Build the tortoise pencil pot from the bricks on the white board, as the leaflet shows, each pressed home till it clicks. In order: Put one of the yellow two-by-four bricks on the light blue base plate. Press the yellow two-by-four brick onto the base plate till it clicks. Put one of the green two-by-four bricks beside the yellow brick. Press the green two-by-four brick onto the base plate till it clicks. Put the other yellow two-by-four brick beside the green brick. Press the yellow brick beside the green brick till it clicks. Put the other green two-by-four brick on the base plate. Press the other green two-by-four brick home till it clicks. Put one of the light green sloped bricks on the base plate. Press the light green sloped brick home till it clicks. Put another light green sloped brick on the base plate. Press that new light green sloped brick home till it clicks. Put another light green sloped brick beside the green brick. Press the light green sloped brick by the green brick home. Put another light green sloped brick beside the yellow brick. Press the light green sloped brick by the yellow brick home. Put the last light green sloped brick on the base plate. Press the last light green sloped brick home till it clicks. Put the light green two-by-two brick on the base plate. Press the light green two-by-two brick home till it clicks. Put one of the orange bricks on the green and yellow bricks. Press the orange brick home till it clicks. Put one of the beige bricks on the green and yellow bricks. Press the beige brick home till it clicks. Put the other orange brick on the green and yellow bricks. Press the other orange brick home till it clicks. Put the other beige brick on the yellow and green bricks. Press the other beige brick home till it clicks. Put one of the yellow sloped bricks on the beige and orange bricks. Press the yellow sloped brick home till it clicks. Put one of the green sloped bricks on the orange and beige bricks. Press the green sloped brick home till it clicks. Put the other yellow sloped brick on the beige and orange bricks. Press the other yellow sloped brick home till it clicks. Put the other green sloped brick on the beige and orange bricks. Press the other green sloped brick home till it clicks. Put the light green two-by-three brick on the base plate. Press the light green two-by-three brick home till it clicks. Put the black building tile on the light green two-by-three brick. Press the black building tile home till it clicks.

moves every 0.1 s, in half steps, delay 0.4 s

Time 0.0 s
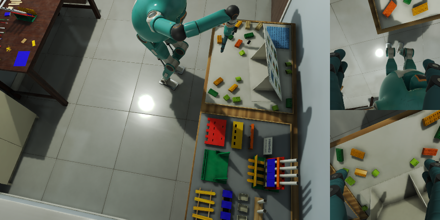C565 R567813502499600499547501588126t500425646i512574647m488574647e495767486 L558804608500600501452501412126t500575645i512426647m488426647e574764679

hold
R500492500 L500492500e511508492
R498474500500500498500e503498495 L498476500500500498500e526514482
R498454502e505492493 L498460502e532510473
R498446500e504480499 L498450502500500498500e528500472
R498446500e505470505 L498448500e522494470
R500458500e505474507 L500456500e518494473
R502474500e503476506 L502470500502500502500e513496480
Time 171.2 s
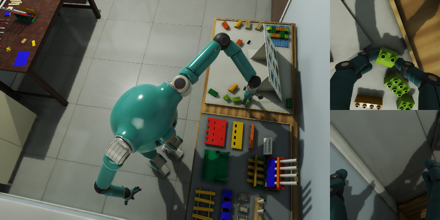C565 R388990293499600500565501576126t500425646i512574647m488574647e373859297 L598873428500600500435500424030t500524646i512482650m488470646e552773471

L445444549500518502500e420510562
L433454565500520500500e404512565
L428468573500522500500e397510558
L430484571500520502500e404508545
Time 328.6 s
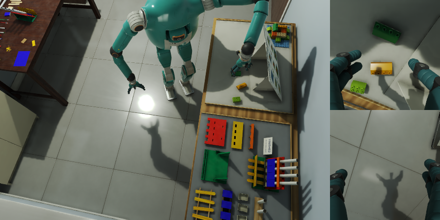C565 R386990524499600500596501528126t500425646i512574647m488574647e376859535 L591857474500600500595500531079t500549645i512453646m488452646e613766538

hold
L487506484500518498500t500491495i500509493m500509494
L473514468500540498500t500487489i500513488m500513488
L463518457501562496500t500487487i500514485m500514485
L461518453501578494500t500489490i500505496m500506495
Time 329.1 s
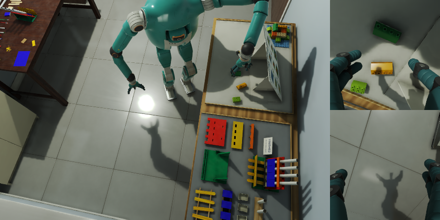C565 R386990524499600500596501528126t500425646i512574647m488574647e376859535 L591857474500600500595500531079t500549645i512453646m488452646e613766538

L459518456499586492500t500493499i500502502m500502502
L461518457497588494500t500504503i500502497m500502497e473514453
L463522457495582495500t500504500i500503495e473514457
L466524461495572497500t500501495e476516463
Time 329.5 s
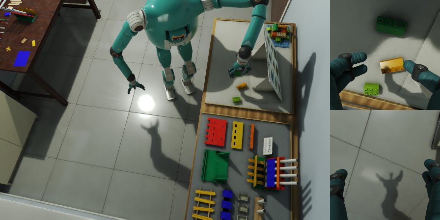C565 R386990524499600500596501528126t500425646i512574647m488574647e376859535 L586859468501600500600499505054t500537636i512466636m488465636e610767531

L473526470497554496500t500496495i500501498m500501498
L483522478498536498500t500496499i500503499m500503499
L490514487498518498500t500491499i500509497m500509497
Lt500500501i500502500m500502500
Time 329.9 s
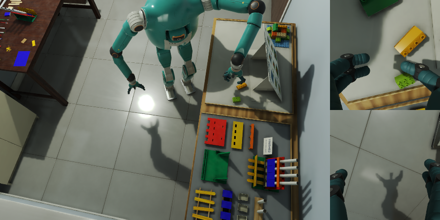C565 R386990524499600500596501528126t500425646i512574647m488574647e376859535 L578863459505600497584494445049t500535635i512469632m488469632e604771520

Lt500491496i500505499m500505499
Lt500503499i500495501m500496501
Lt500505499i500494501m500494501
Lt500511507i500485512m500485512
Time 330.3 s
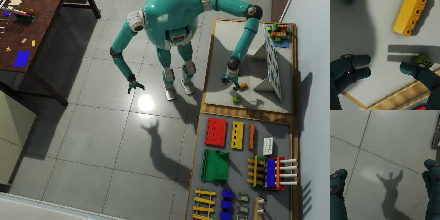C565 R386990524499600500596501528126t500425646i512574647m488574647e376859535 L573868453505600494564492424041t500530631i512472630m488472630e601774516

Lt500513513i500489513m500489513
Lt500512514i500493511m500493511
Li500495506m500495506
hold
